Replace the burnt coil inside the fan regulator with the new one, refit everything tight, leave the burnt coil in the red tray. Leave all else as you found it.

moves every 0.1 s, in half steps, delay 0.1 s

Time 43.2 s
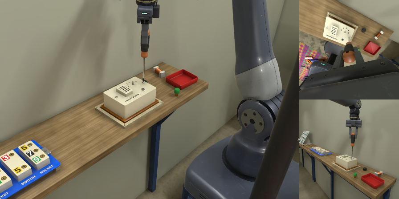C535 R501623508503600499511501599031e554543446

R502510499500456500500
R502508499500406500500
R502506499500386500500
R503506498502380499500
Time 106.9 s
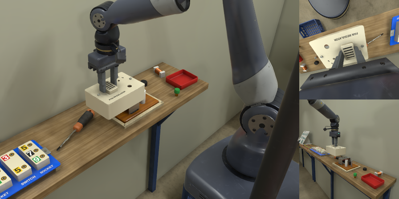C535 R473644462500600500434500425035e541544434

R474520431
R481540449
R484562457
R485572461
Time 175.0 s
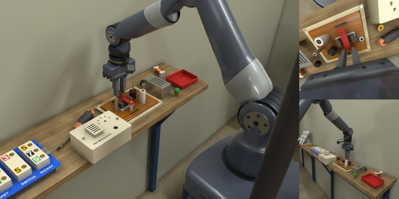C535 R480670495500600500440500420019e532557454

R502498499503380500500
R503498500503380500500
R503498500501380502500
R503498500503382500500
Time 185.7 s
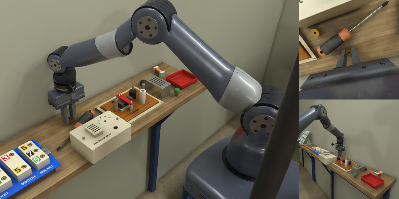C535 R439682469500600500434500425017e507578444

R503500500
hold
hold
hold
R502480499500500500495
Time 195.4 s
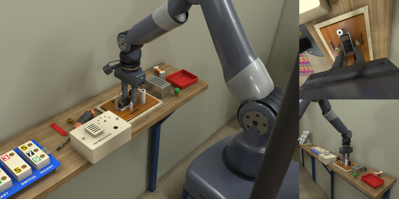C535 R489675494500600500425500567035e535556455

R503498500500500500465
hold
hold
R502500499
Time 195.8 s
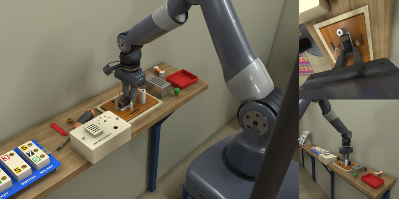C535 R489675494500600500425500567025e534556455

hold
hold
R502498499505500496500
R502494499509500493500
R500494497511500489500
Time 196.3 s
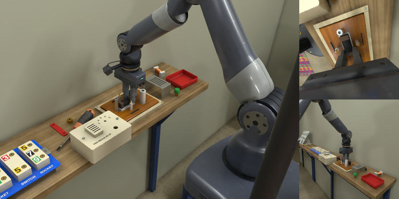C535 R489675494501600501425500567023e534556455

R500492497513500487500
R500492497514500489500
R502490499514500489500
R504490502509500493500
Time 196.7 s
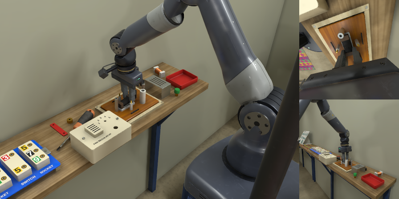C535 R489673493509599511425500567023e532555451

R507490505506500495500
R509490508
R510492510
R510492510
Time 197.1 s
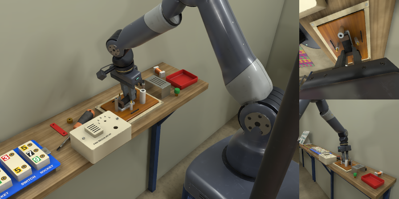C535 R490672494514598516425500567023e532555450

R511494507
R509496505
R508496507
R505494503498500501500
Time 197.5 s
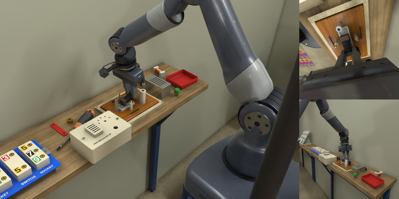C535 R491671496514598516425500567023e533554451

R503492500497500502500
hold
R501496502
hold
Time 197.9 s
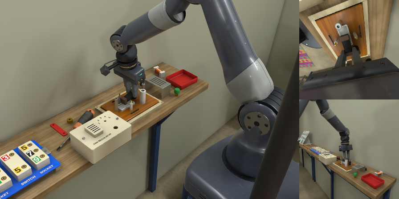C535 R492670496513598514425500567023e534554451

R502498499
hold
hold
R503478500
R503456500
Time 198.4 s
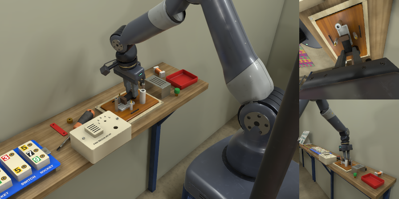C535 R492669496513598514425500567023e534554451

R503440500
R508436504
R525446519498500501500
R541466536497502502500
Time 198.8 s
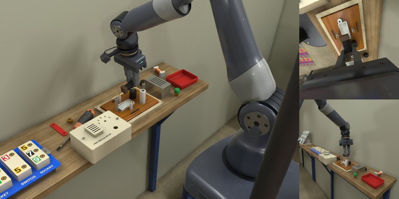C535 R492659497513598515425500567023e539550448

R559484556495504504500
R573496567494504505500
R578510571494504505500
R578518574495504504500
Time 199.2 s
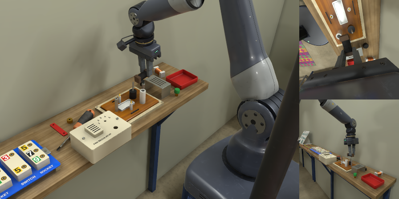C535 R504654508510599511427500568023e546548451

R577524572497502505500
R576526570497502505500
R577526572494504505500
R577526572494504505500
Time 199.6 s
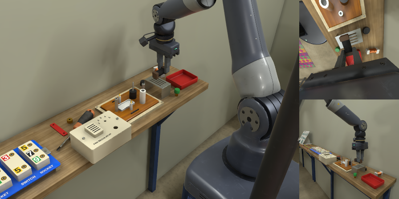C535 R522660525506600506429500570023e552550461

R576526570497504505500
R573528567497504505500
R565526561495504504500
R553522548497502502500
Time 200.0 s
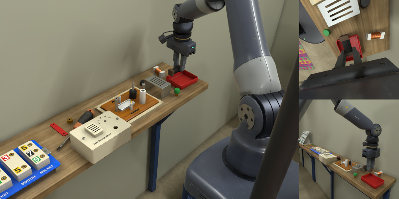C535 R538666540502600501431500572023e559557473

R536514533500502503500
R522506518
R512502509500500500500
R505500503
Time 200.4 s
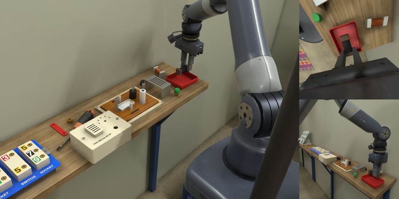C535 R545669547500600500432500573023e563561479

hold
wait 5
R499498498
hold
hold
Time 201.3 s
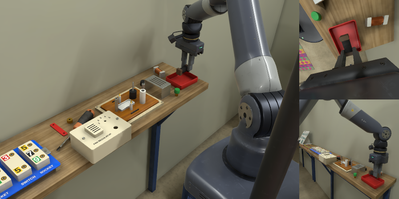C535 R545670547501600500432501573023e563562480

hold
R498518494
R495536491
R497540492
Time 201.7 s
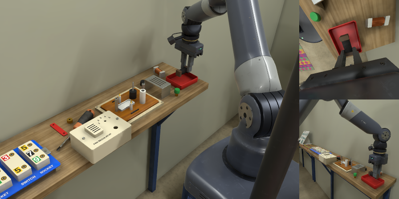C535 R545671547501600500432500573023e562562480

R498534497
R500524497
R502514499500502500512
R502504499
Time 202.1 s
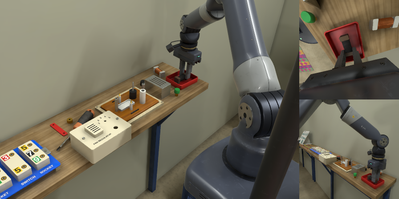C535 R544679546501600500432501573023e561565483

hold
hold
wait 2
R502480499
R500462500500498500500
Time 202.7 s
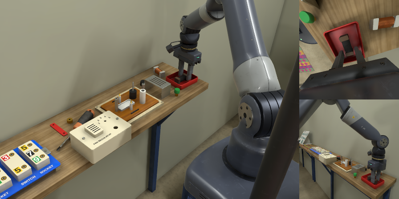C535 R544680546501600500432501574035e561566483

R494456502503488500500
R484464505503476498500
R470478513505456496500
R457490523509438495500
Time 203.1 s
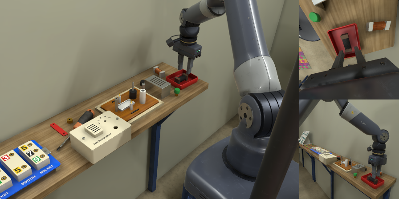C535 R543672546501600501426500567035e561563480

R449498525511426494500
R443500527512420496500
R441504528512420499500
R443504527513422500500
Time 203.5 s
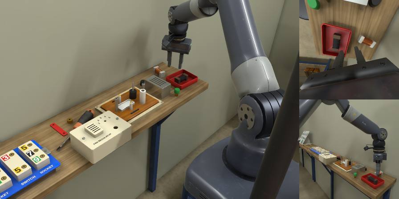C535 R532671552502600509402500520035e555565481

R444502526514422502500
R449500522512430503500
R458500518508444504500
R471500512505460503500
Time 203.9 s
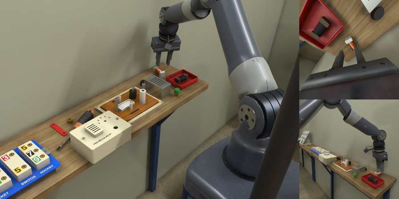C535 R520672558494598517406500465035e551569482

R485498507504476502500
R492496503501488502500
R497498500501496502500
R500500500501498502500
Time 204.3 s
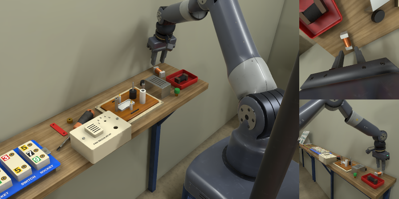C535 R515672560489598517416500446035e551570484

hold
hold
hold
R502510499
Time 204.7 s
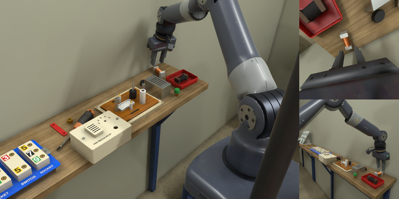C535 R515672561488598518416500445035e551571484

R501524502
R501530502
R501528502
R501522502
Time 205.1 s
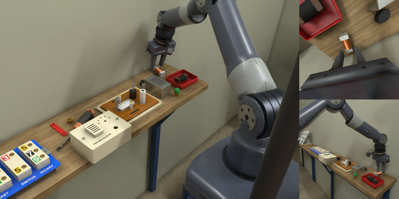C535 R515677561488598517416500445035e550573485

R502514499
R502504499
hold
R500498500500500500465
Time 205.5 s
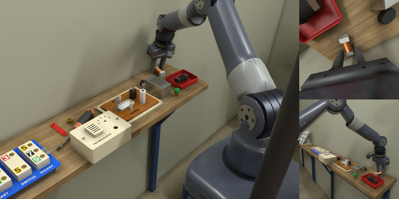C535 R515680561488598518416500445035e550575486

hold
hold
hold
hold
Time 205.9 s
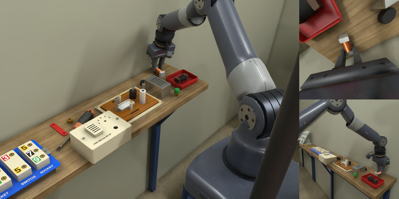C535 R515680561488598517416500445023e549575487

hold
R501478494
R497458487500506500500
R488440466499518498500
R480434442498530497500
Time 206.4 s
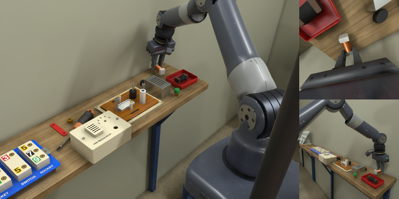C535 R514675559489598518414500448023e550572485

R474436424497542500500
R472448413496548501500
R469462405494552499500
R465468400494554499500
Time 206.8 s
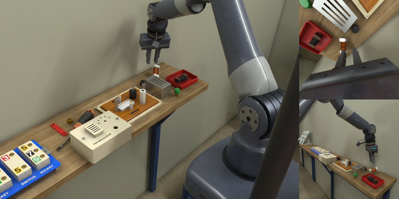C535 R509663545494598519404499473022e548560472

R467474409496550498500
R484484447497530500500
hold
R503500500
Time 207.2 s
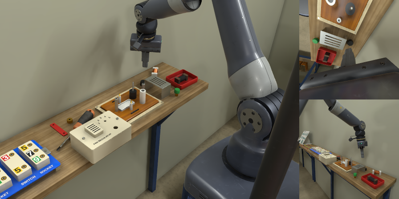C535 R502658528501598517400500506000e545554462

hold
R502498499500500500535
hold
hold
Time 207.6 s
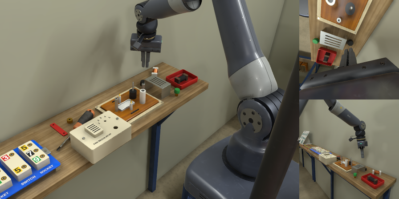C535 R502658528501599517400500506007e545554462

hold
hold
hold
hold
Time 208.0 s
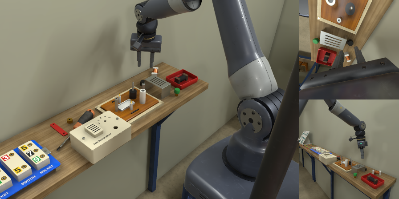C535 R502658528501599517400500506035e545554462

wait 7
R503498500
hold
hold
hold
R504502502500484500500
R507504505498466501500
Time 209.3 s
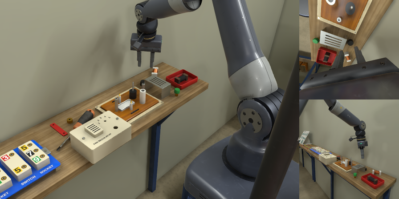C535 R502658528501599517400500505035e545554462

R510506510497446500500
R511508511496430498500
R513510513495420497500
R515510513495416497500
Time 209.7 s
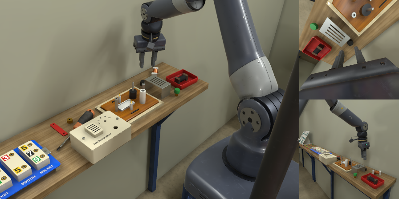C535 R504660531495599513407500462035e547554464

R515510516496416498500
R514510515498416497500
R514512515498414494500
R512510516499416493500
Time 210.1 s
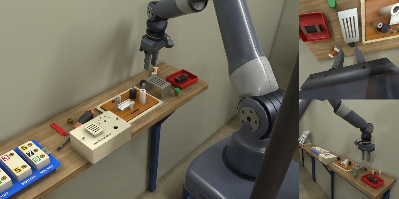C535 R507662534492599506441500419035e548557469

R514510517501416494500
R514510517501416494500
R512510519501416494500
R510510523502414493500
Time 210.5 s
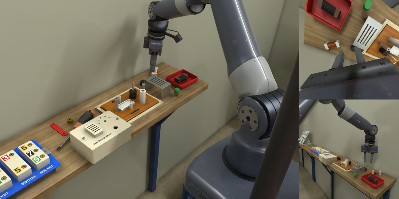C535 R510665538495600500508500400035e548562474

R511512524502414493500
R510512523503416495500
R509514524506416495500
R509514524506416495500
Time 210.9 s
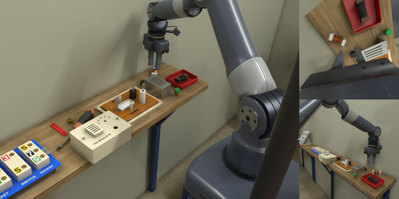C535 R512668543500600499566500425035e547566478

R507514525506420498500
R506514523506424498500
R505510519506438498500
R503506513504458499500
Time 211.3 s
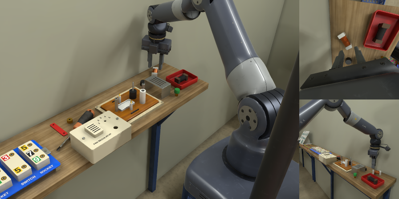C535 R513671548501600503595500468035e546570481

R502502506503474500500
R501502502501486502500
hold
R503500500500498500500
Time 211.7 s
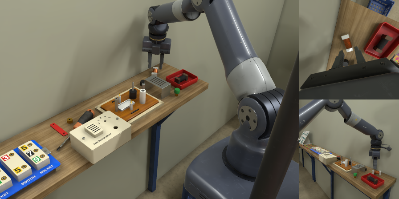C535 R513672550500600505600500491035e546571482

hold
R502498499
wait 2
R502510496
R501524494
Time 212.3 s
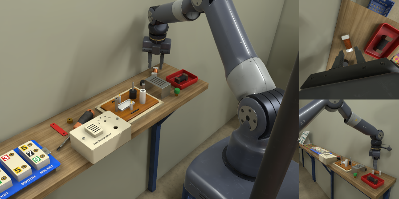C535 R513672550500600505600500491035e546571482

R499532493
R499530496
R500524497
R502516499
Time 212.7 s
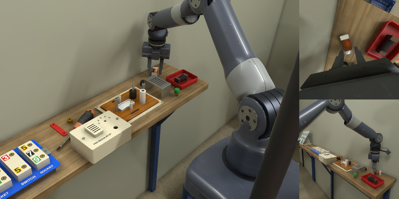C535 R513678549500600505600500491035e545573483

R502506499
hold
R502498499500502500465
hold
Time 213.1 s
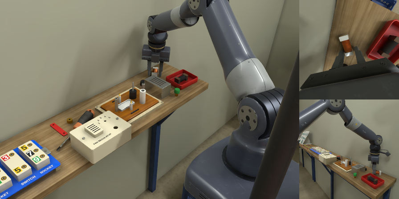C535 R513681549500600505600500491035e545574484

hold
hold
hold
hold
R500482497500502500500
